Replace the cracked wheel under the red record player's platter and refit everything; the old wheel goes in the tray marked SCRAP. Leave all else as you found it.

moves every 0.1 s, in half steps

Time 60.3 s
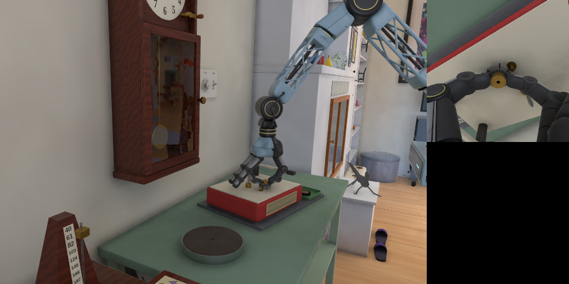C511 R550591536500600500403500475023t500477658i530624657m500523661r470620661e624435543

R501500502t500501498i500495504m500492496r500501499
Rt500503497i500493506m500489495r500497502
R502498499500476500500i500492506m500491496r500494505
R502498499500446500500i500492506r500494505
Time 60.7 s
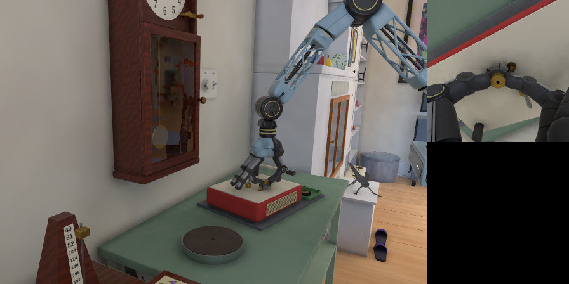C511 R550591536500600500406500465020t500477657i530617663m500521660r470613667e624435544

R503498501498418501500i500492506m500491496r500496503
R502498499498402501500i500492505r500497502
R502498499498394501500t500505498i500492505m500490496r500497502
R503498501498390501500i500492505
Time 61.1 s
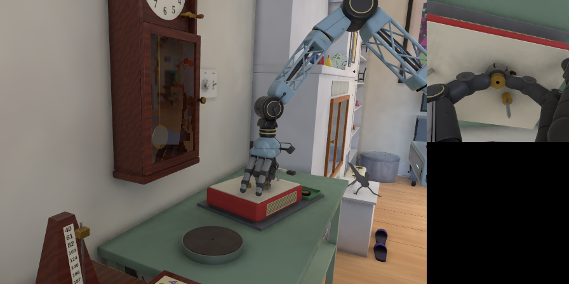C511 R550591536500600500450500413020t500477657i530608669m500520660r470609670e625437553

R503498501498392501500i500492505r500498501
R501498502498394501500i500492504r500498501e506518546
R500498500500396500500i500492504r500498501
R500498500500396500500i500493503r500496502
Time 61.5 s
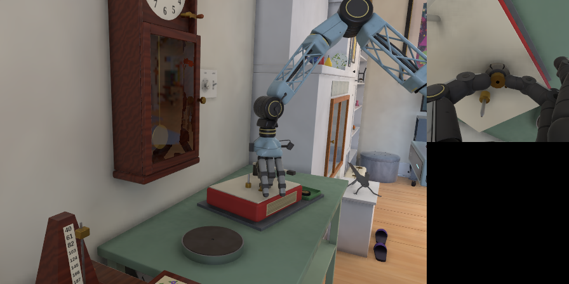C511 R550591536500600500523500403020t500477657i530598674m500520660r470606671e627441563

R502498499498398501500
R500498500498408501500r500496502
R500498500498424501500t500503499m500493497
R500498500498456501500t500501499i500501500m500498499r500501500
